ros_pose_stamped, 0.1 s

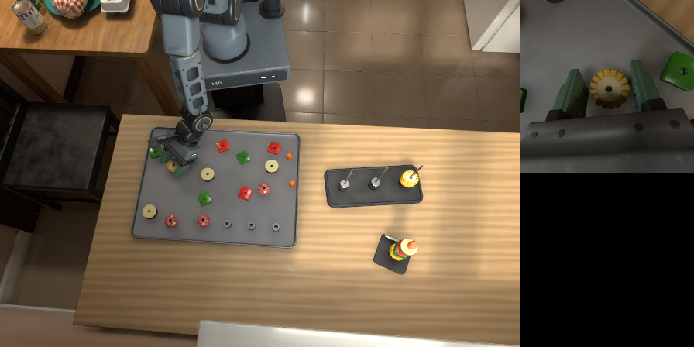R 449 -204 870, 45 -56 -70, -79 -62 -1, 53. Camera 882 50 1865, -35 1 -94, 12 99 -4
pose: {position: {x: 0.4491, y: -0.2037, z: 0.8704}, orientation: {x: 0.828, y: -0.403, z: 0.351, w: 0.168}}
gripper: {position: 0.0530}

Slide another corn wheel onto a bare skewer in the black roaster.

pose: {position: {x: 0.4490, y: -0.2037, z: 0.8705}, orientation: {x: 0.829, y: -0.403, z: 0.350, w: 0.168}}
gripper: {position: 0.0355}
